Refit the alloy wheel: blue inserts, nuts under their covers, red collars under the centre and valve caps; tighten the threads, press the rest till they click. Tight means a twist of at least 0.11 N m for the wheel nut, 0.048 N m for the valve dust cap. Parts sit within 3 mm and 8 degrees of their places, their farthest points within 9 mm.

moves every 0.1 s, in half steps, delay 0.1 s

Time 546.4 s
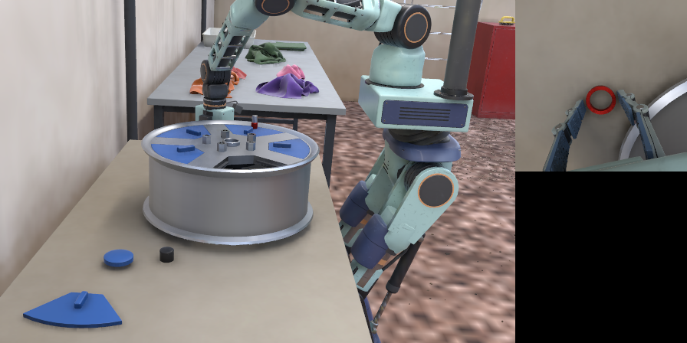C519 R474637642500600500583500443067e509510585

hold
R500500500500500500460
R500500500500500500490
R500500500500500500490
R500500500500500500490
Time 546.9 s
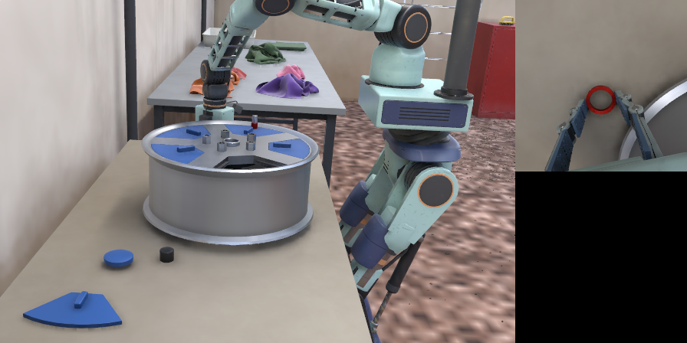C519 R474637642500600500582500443056e509510585

hold
R500486500
R500460500500498500500e509476492
R498426499500490500500e518452487
R500394497500478500500e528432484
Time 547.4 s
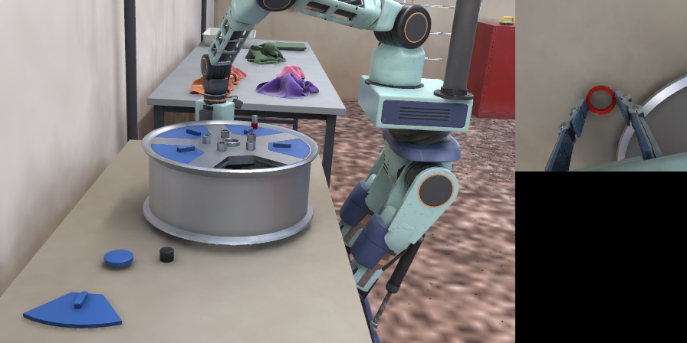C519 R474633642500600500583500444056e510507584

R499378494498470499500e537422483
R500376490500468497500e542422485
R497374482501468498500e549422483
R495374471500466500500e555426480
R493386451498466499500
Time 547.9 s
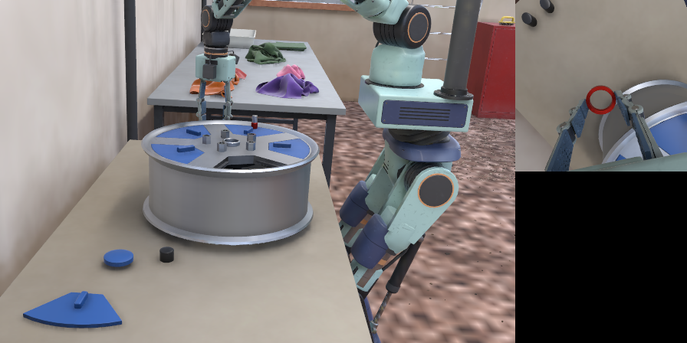C519 R474601640499600500594501467056e521486580

R490408428500468497500
R491436406501472498500
R493466384501476498500e556484450
R503484374500484500500e558494444
R517490376e564494446
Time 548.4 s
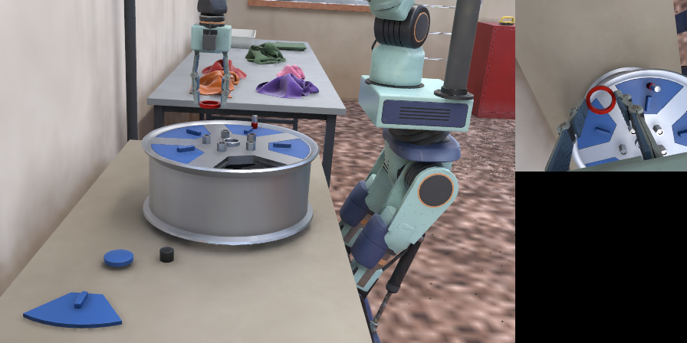C519 R472579615500600501600500496056e537474570

R535488379e571488449
R548490382e580486454
R554500387e578490460
R553514402e567500464
R540530424e544508471
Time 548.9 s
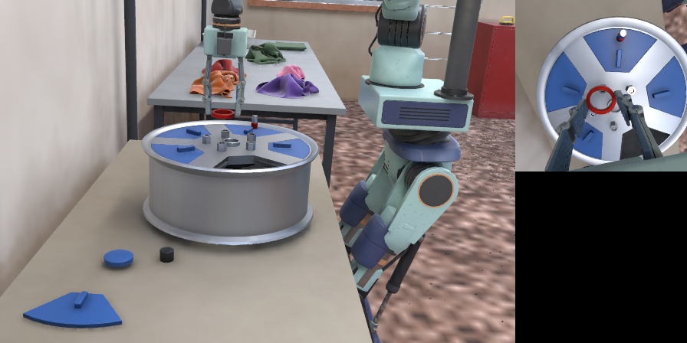C519 R484578583499600501600501497056e558471556

R524544457e513516480
R507538485e495514491
R502520497e494506498
Re497500500
hold
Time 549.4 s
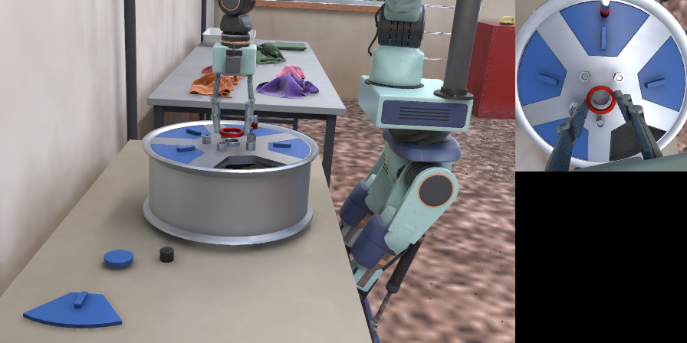C519 R489586574500600500600500497056e563474551

hold
R498508499498498499500
R498514496497498500500
R498514496497500500500
R500510497
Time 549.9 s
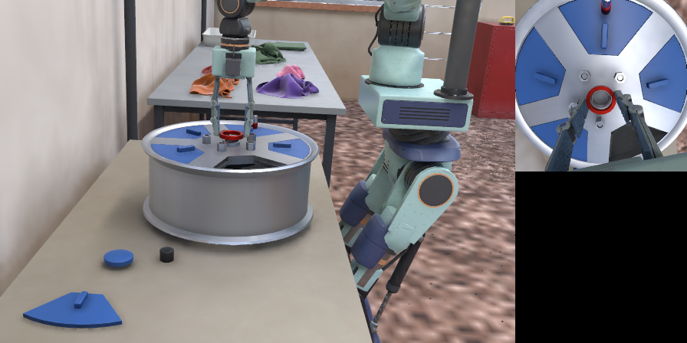C519 R488587574500600499600500498056e562474551

R500506500
hold
hold
hold
R500506500
R500510500
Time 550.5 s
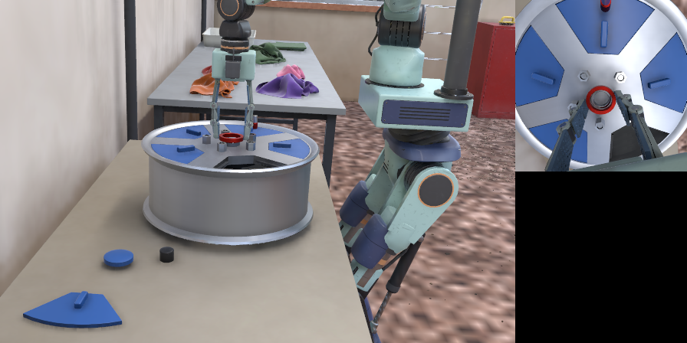C519 R488588574500600498600500497056e561475551

R500516500
R500518500
R500512500
hold
hold
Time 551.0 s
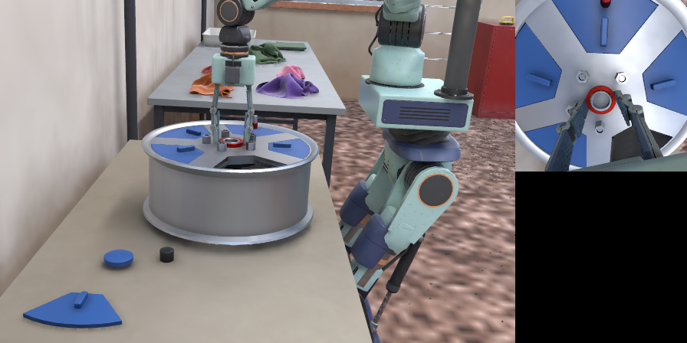C519 R488591574500600498600500497056e559476551

R500506500502500501510
R500506500502500501506
hold
hold
R500506500500500500500
hold
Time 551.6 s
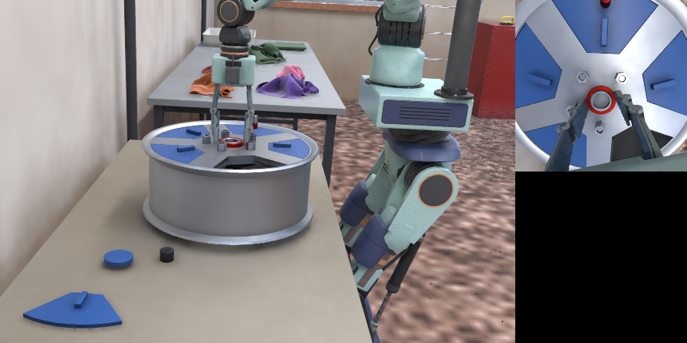C519 R488592574500600499600500497058e560476551

R500486500
R501464498e516488502
R501450498
R500446500
R499458502
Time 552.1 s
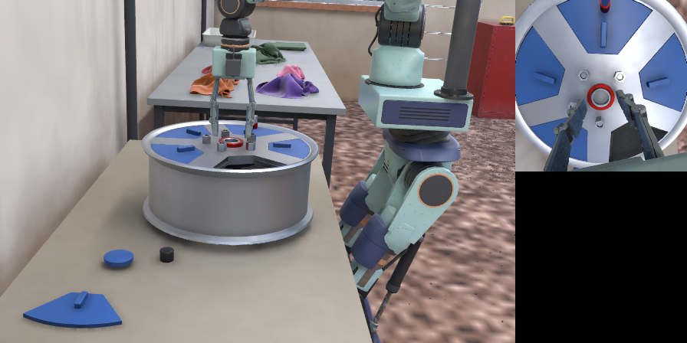C519 R489586574500600499600500497062e562474551

hold
R500498500
hold
hold
B500501500
B500503500
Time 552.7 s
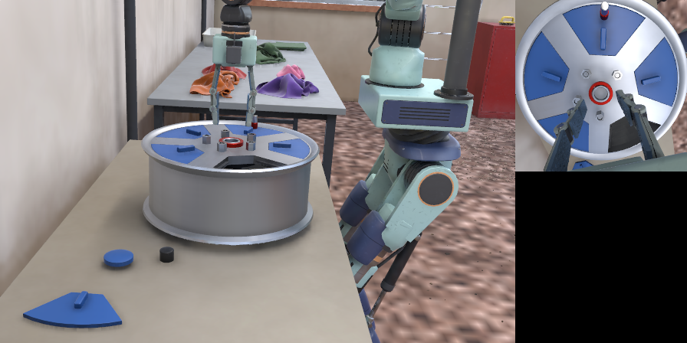C519 R489580574500600499600500497062e564471553

B500506500
B500509500
B500513500
B500516500
B500518500
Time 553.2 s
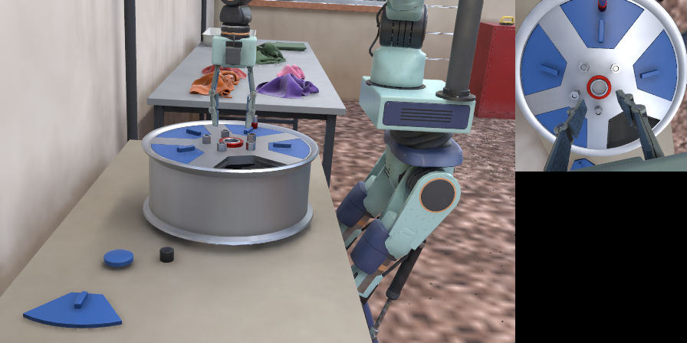C519 R489580569500600498600500497062e564471549

B500521500
B500524500
B500526500
B500528500
B500530500
